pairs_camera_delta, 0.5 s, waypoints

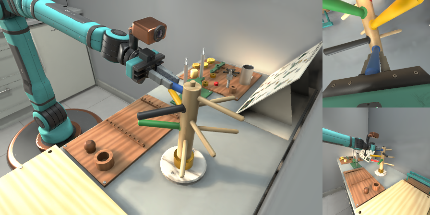R 27 -69 567, 74 54 -40, 65 -47 59, 19. Camera 580, -2 -79 -61

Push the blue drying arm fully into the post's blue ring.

position x=-2 y=-1 z=+1 grip=+26
